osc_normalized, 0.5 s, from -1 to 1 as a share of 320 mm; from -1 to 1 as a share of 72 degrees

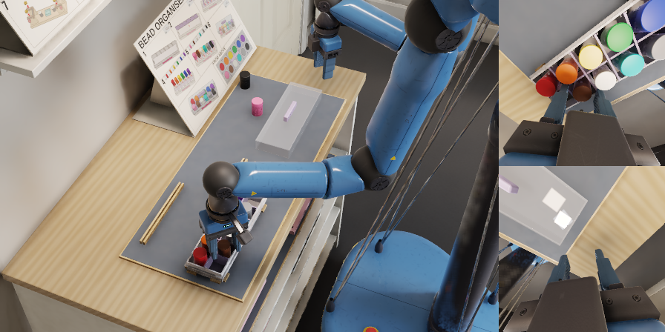R 403 -215 81, 0 0 -100, 70 -71 0, 46. L 405 433 54, 0 0 -100, -71 -71 0, 46. Base. Camera -40 1305 1344, 28 -63 -72, -92 -40 -1

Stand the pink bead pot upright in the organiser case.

[0.000, 0.000, 0.000, 0.000, 0.000, 0.000, 0.02, 0.033, -0.131, 0.081, 0.000, 0.000, 0.000, 0.02, 0.000, 0.000, 0.000]
